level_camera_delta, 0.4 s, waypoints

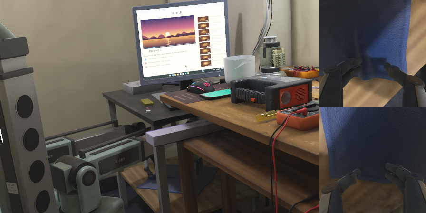R 106 771 1700, 1 100 -1, 35 1 94, 55, tips 0 -36 146, 12 36 147, -12 36 147. L -103 769 1778, 24 97 -8, -45 3 -89, 49, tips 0 34 145, 12 -32 147, -12 -32 146. Camera 1033, -2 23 97, 100 10 0

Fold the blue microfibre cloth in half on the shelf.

R464500453497452497499t500499499i500499500m500500500 L469501464513556514506t500503500i500496500m500497500
